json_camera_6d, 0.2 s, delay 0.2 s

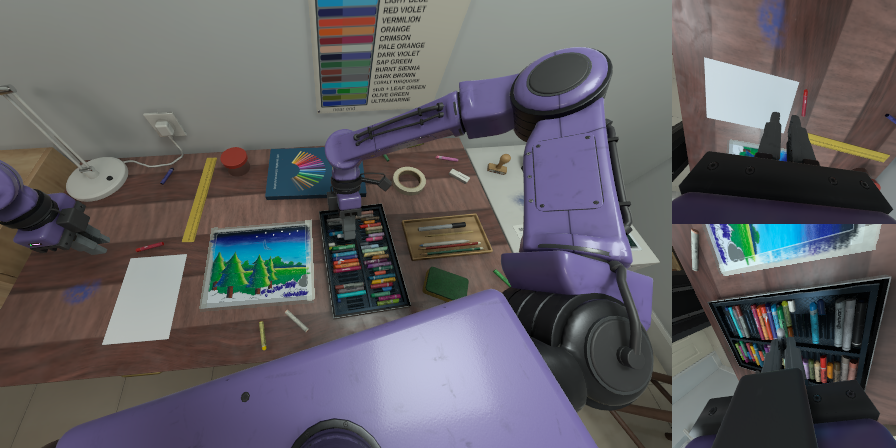R 33 22 646, 7 84 54, -13 -53 84, 9. L -509 44 538, 0 48 88, -15 -87 48, 14. Base. Head -17 61. Camera 635, 0 -49 -87
{"right": {"position": [0.033, 0.022, 0.646], "rotation": [-0.989, 0.128, -0.072, -0.130, -0.533, 0.836], "gripper": 0.009}, "left": {"position": [-0.509, 0.044, 0.538], "rotation": [-0.989, 0.129, -0.070, -0.146, -0.867, 0.476], "gripper": 0.014}, "base": [0.000, 0.000, 0.000], "head": [-0.294, 1.063]}

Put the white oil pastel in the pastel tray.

{"right": {"position": [0.033, 0.036, 0.669], "rotation": [-0.989, 0.128, -0.072, -0.130, -0.532, 0.837], "gripper": 0.000}, "left": {"position": [-0.509, 0.044, 0.538], "rotation": [-0.989, 0.129, -0.070, -0.147, -0.867, 0.476], "gripper": 0.014}, "base": [0.000, 0.000, 0.000], "head": [-0.293, 1.062]}
